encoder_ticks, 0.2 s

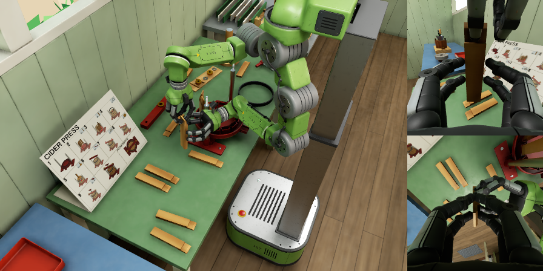R joints -60 46 37 19 134 128 -45, 377 326 323, 0 1 -100, -50 -87 -1, 0, tips 18 -6 146, 18 7 146, -18 10 147, -18 -10 147. L joints -31 -35 16 101 54 112 -27, 358 325 255, 50 87 0, 87 -49 1, 33, tips 18 24 146, 18 -25 147, -18 -25 146, -18 24 146. Torso joints 797. Base. Camera -126 1119 1228, 31 -61 -73, -89 -46 0
1361,2574,2471,2269,3575,3506,1530,0,18,-6,146,18,7,146,-18,10,147,-18,-10,147,1694,1646,2232,3196,2658,3317,1737,33,18,24,146,18,-25,147,-18,-25,146,-18,24,146,797,0,0,2048

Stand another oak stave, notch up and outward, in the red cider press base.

1361,2574,2471,2269,3575,3507,1530,0,18,-4,145,18,3,144,-18,5,145,-18,-5,144,1694,1646,2232,3196,2658,3317,1737,42,18,29,146,18,-29,147,-18,-30,146,-18,29,146,797,0,0,2048
